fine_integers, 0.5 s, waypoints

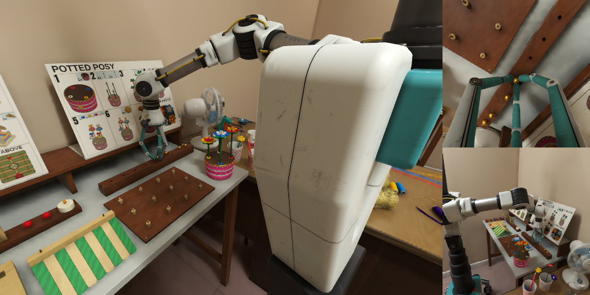R 667 -49 42, 1 0 -100, 96 27 1, 12, tips 0 -13 200, 10 6 201, -10 7 201. Base. Camera -33 245 459, 65 -61 -45, -66 -75 4
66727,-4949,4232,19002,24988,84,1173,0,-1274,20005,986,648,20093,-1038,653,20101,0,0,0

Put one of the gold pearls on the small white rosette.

64530,-6224,11659,17806,25883,33,0,0,-951,19908,272,334,19846,-409,396,19911,-3,-2,1
